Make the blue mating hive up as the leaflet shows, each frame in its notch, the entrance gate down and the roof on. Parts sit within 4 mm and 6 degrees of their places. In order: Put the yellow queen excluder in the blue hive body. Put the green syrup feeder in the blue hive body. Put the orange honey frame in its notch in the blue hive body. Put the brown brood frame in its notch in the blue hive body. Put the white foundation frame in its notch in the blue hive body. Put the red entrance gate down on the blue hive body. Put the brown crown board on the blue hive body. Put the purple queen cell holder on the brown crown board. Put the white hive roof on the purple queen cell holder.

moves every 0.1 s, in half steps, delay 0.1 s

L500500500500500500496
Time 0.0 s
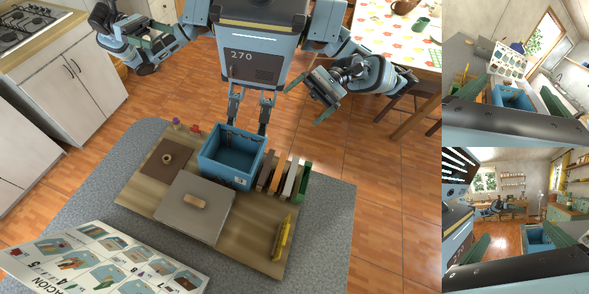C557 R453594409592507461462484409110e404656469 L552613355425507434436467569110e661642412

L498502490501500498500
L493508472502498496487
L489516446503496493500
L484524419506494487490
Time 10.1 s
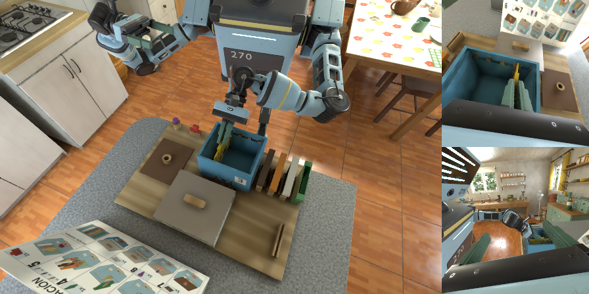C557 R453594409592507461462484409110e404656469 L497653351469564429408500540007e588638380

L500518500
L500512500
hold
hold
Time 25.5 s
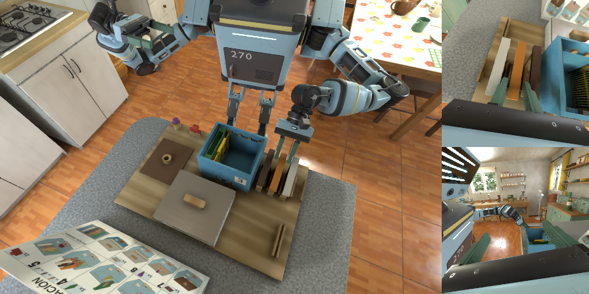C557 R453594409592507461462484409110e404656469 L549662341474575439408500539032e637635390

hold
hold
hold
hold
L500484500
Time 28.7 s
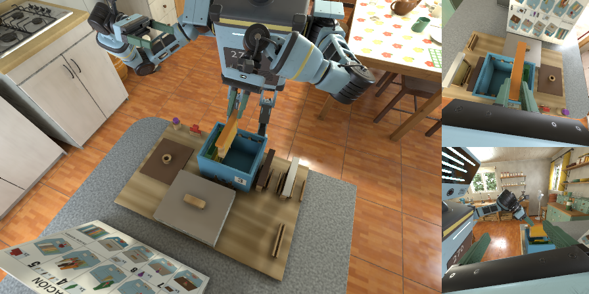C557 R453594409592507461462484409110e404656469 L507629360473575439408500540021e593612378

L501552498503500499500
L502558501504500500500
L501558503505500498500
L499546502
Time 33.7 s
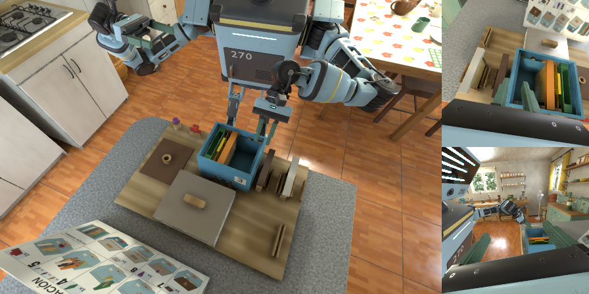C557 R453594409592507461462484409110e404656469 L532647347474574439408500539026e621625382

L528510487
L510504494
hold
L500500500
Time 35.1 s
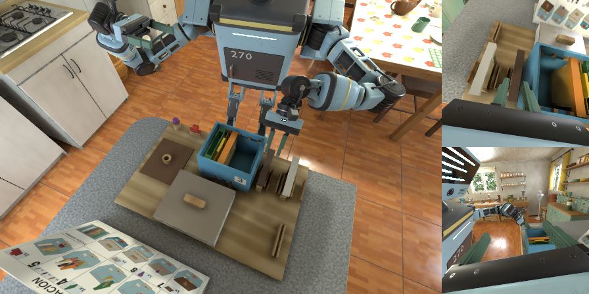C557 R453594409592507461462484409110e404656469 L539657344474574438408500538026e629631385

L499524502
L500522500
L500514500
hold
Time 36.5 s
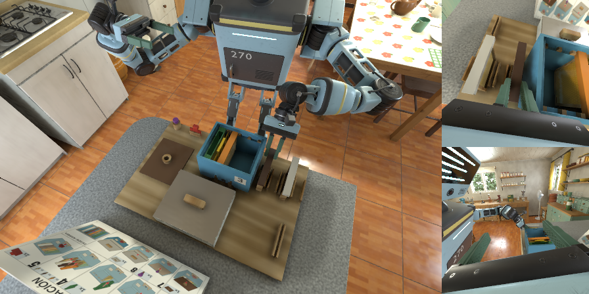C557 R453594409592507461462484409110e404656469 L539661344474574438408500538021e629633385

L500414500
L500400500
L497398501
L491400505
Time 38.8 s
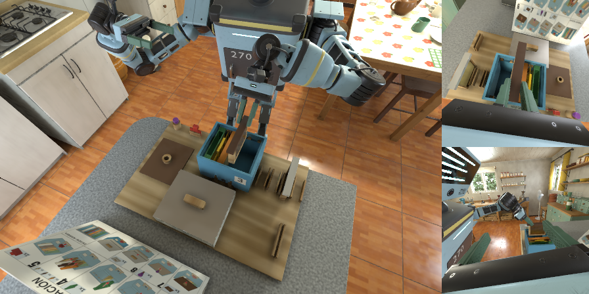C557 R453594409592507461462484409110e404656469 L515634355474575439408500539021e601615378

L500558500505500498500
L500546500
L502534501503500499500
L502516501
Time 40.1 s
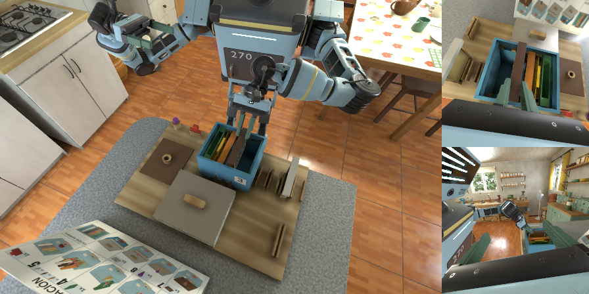C557 R453594409592507461462484409110e404656469 L515648355475578442408500539021e603623378

L500508500
L498510499
L499508497
L499508497
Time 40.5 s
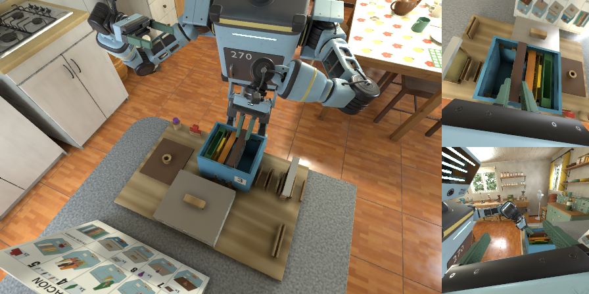C557 R453594409592507461462484409110e404656469 L515650355475578442408500539021e603624378

L501508498497500501500
L500510500495500502500e506500501
L500510500495500502500
L500510500
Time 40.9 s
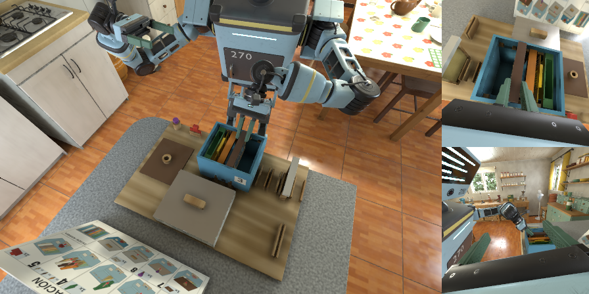C557 R453594409592507461462484409110e404656469 L515652355475576440408500539021e603624378

L500512500497500501500
L500510500496500503500
L500510500497500501500
L500510500
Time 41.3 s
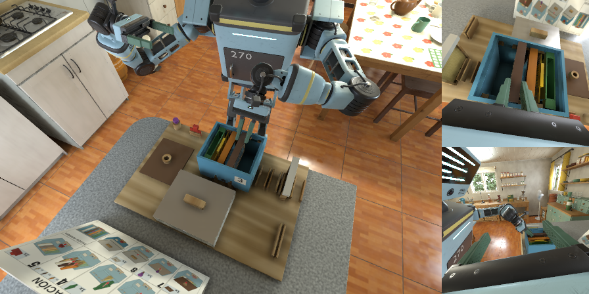C557 R453594409592507461462484409110e404656469 L515654355474574439408500539021e604626378

L500510500
L500510500
L500510500
L500508500
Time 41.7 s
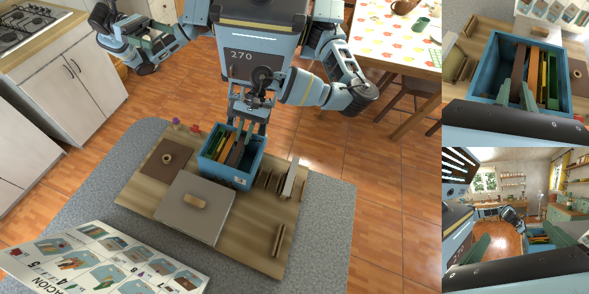C557 R453594409592507461462484409110e404656469 L515657355474575439408500539021e604627378

hold
hold
L500500500
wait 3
L500500500500500500510
L500500500500500500505
hold
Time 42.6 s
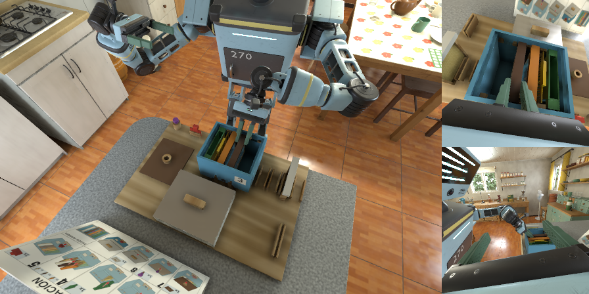C557 R453594409592507461462484409110e404656469 L515657355474574438408500539025e604627378

hold
L500498500
L500482500
L501462498
L503434499
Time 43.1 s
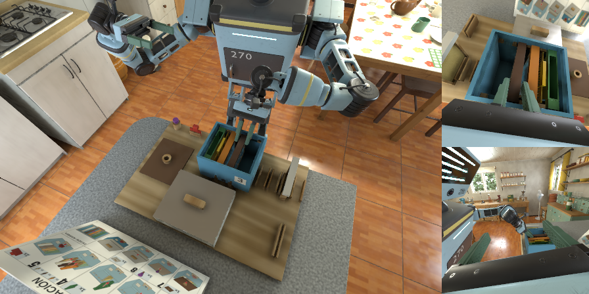C557 R453594409592507461462484409110e404656469 L515655355474574438408500539026e604627378

L510420498
L539442483
L569478467500500500503
L586512460
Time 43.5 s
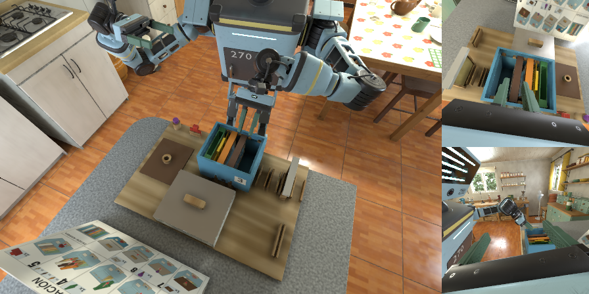C557 R453594410592507461462484409110e404656469 L518641354474574438408500539026e607619378

L592532458
L592542458
L589542459
L586540460
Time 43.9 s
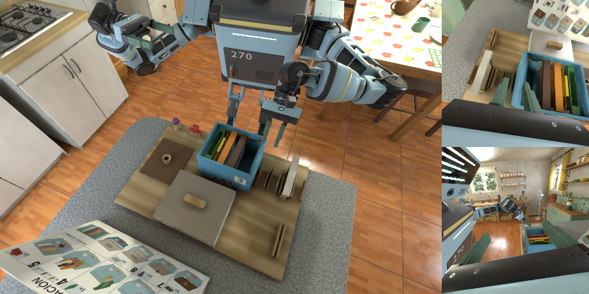C557 R453594409592507461462484409110e404656469 L538647344474574438408500539029e627624384

L581538462502500501503
L566530470
L545520480
L522510491
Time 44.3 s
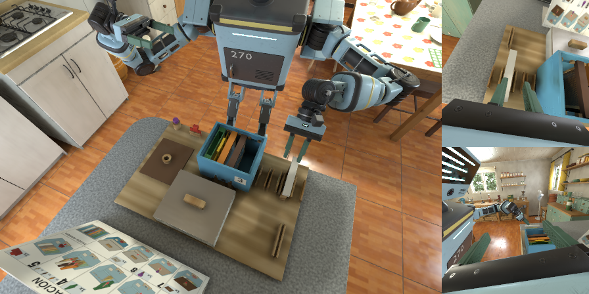C557 R453594409592507461462484409110e404656469 L555655337474575439408500539032e642628392

hold
hold
hold
hold
hold
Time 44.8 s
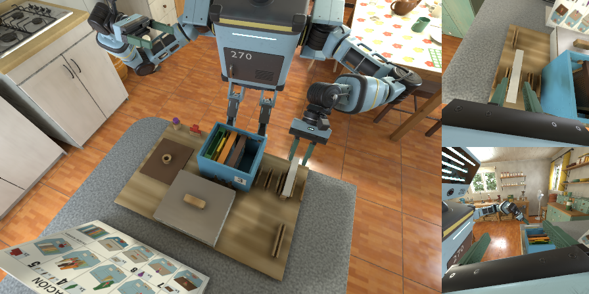C557 R453594409592507461462484409110e404656469 L558656335474575439408500539032e644628393

hold
L500516500
L501532503498498499500
L502536501
L500528500500500500500
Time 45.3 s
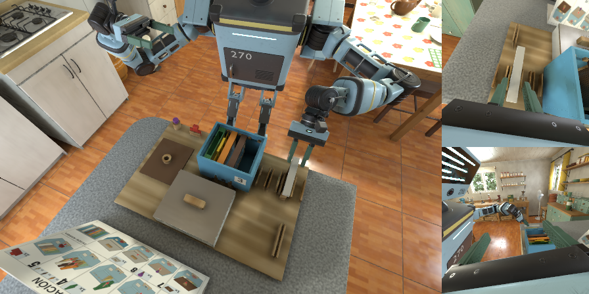C557 R453594409592507461462484409110e404656469 L558660336475574438408500538032e644630394

L500516500
hold
hold
L500500500500500500468
hold
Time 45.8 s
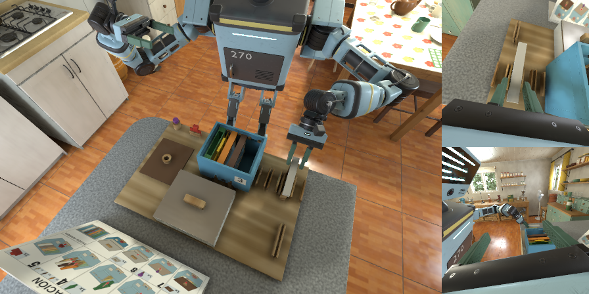C557 R453594409592507461462484409110e404656469 L558663336474575438408500539032e645631394

hold
hold
hold
hold
L500484500
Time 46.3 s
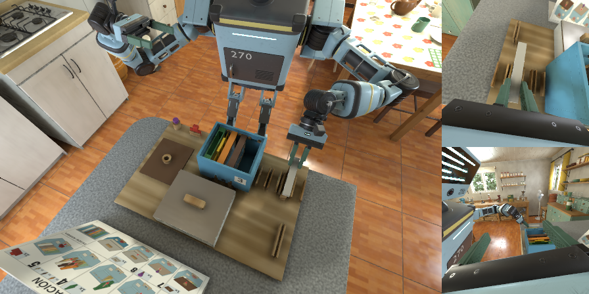C557 R453594409592507461462484409110e404656469 L558663336474575438408500539021e645631394

L500464500
L500440500e496468494
L500420500
L500408500
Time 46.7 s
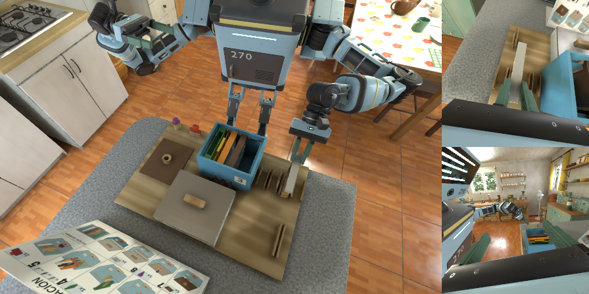C557 R453594409592507461462484409110e404656469 L558654336475575438408500539021e644628393

L496406503
L480410510
L460424518
L435448528
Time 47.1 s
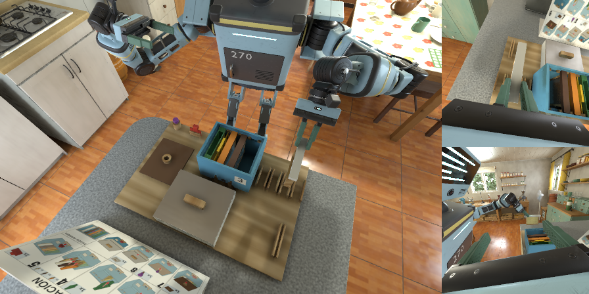C557 R453594409592507461462484409110e404656469 L555634337474575439408500539021e641619390

L420472537
L412484539
L412486539
L417486538e424476478
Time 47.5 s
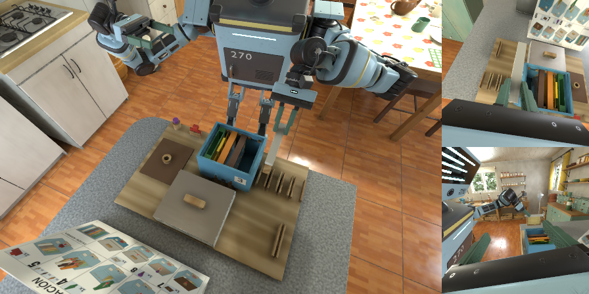C557 R453594409592507461462484409110e404656469 L538628345475575439408500538021e626614383

L425490535500502500500e432478485
L448504526e453492491
L473516514
L489514504
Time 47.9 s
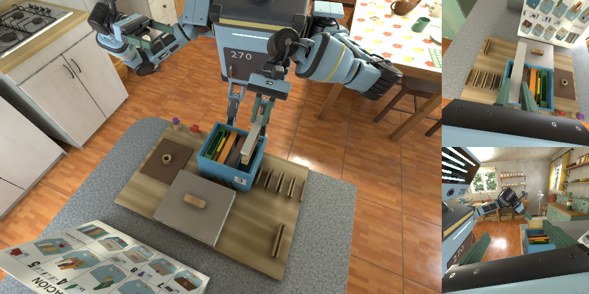C557 R453594409592507461462484409110e404656469 L524627351474575439408500539021e611610380

L497506501
hold
hold
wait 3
L501512498
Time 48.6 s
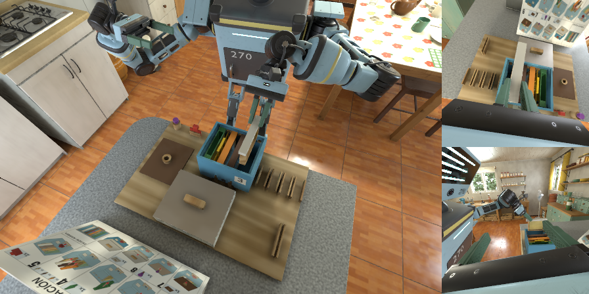C557 R453594409592507461462484409110e404656469 L523628352474575439408500539021e610611379

L499526497
L498544499502500501500
L500554500504500500500
L500558500504500497500
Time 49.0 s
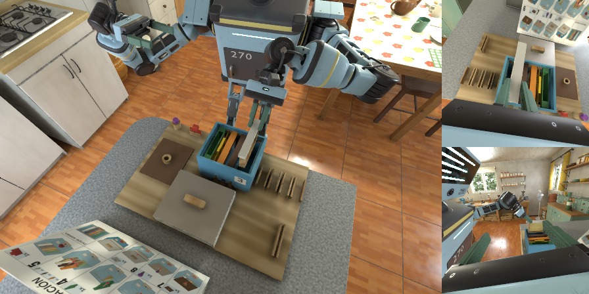C557 R453594409592507461462484409110e404656469 L523634351474575439408500539021e611614379

L500558500504500497500
L499546502503500499500
L502532501503500499500
L502516501
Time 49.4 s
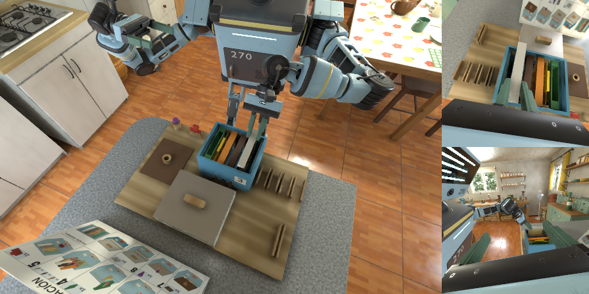C557 R453594409592507461462484409110e404656469 L523646352475577441408500539021e612620379

L500506500
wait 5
L500500500
L500502500
L500504500502500501500
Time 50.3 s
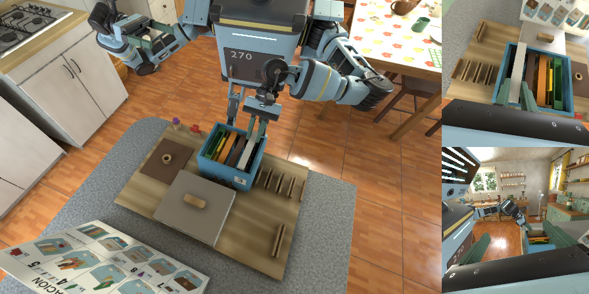C557 R453594409592507461462484409110e404656469 L523648352475577442408500539021e612621379

L500508500
L501510498
L499510497
L499508497
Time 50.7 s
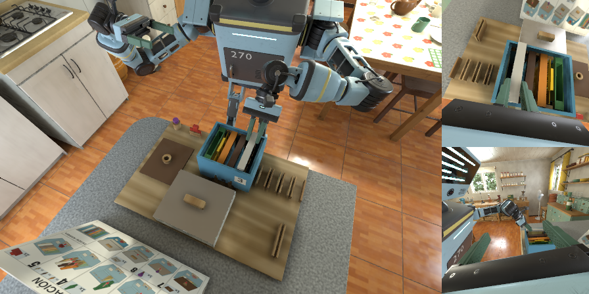C557 R453594409592507461462484409110e404656469 L523650351475578442408500539021e612622379

L500508500497500501500
L500510500495500502500
L500512500
L500512500496500500500
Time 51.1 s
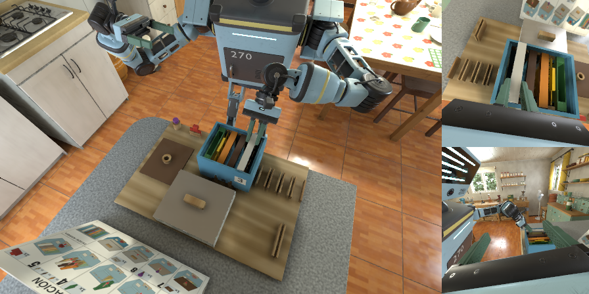C557 R453594409592507461462484409110e404656469 L523651351475577441408500539021e612624379

L500510500495500502500
L500510500
L500510500
L500510500
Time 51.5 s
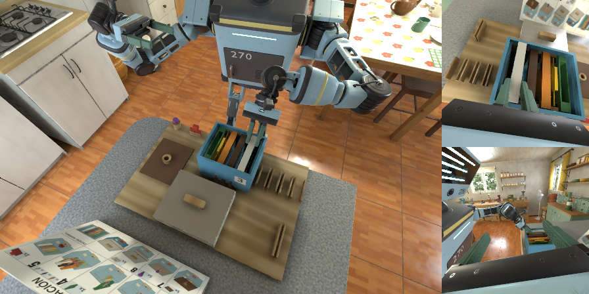C557 R453594409592507461462484409110e404656469 L523654351474575439408500539021e613625380

L500510500
L500510500
L500510500
L500508500
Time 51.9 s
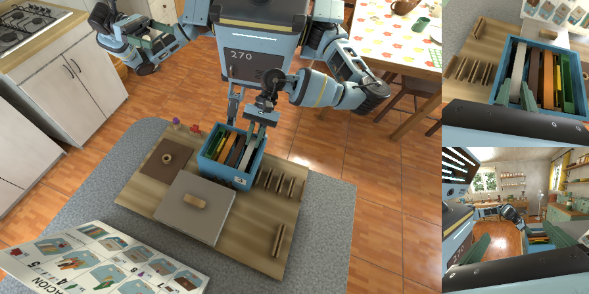C557 R453594409592507461462484409110e404656469 L523656351474575439408500539021e613627380

hold
hold
L500504500500500500510
L500504500500500500505
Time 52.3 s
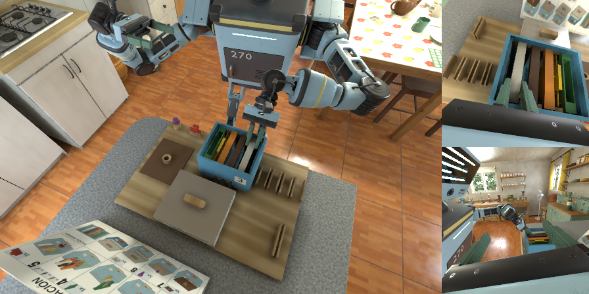C557 R453594409592507461462484409110e404656469 L523657351474574439408500539021e613627380

hold
hold
R501502498502502501500 L500496500
R502510492505504503500 L499482502
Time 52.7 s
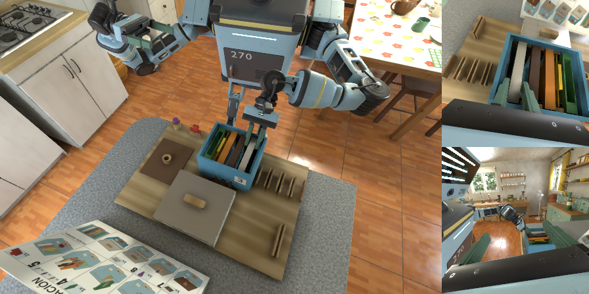C557 R453594409592507461462484409110e404656469 L523657351474574439408500539026e613627380

R506520483509508504493 L499464502
R508534470516516508500 L502444501
R509546464523520511495 L512432503
R508550466525522512500 L537434511
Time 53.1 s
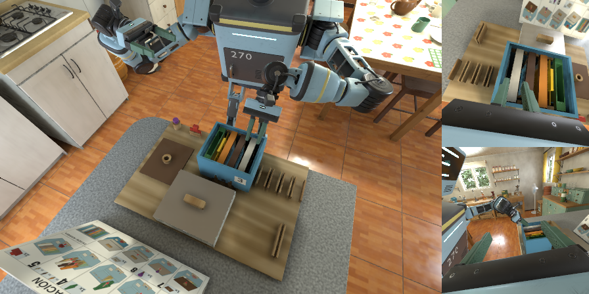C557 R454600404587516454455491411098e403655471 L523648352474574438408500539026e613623379

R507550468523522511495 L561450516
R506550470523522511500 L579470521
R504550473525522512495 L586486524
R502550477524522514500 L583494522e581494535
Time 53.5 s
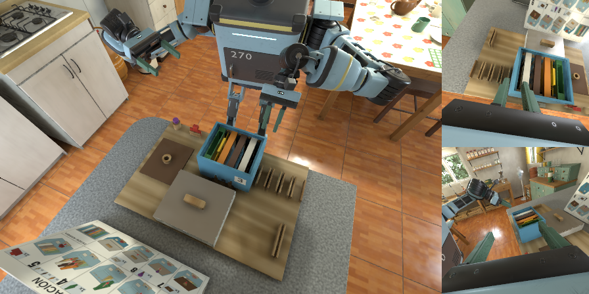C557 R456610398579530446443502418093e400652475 L535639355474574438408500539026e623618382

R499552479524524514495 L573496520
R499550484523522511500 L553496515
R497550488523522511496 L533500509
R495550491525522512500
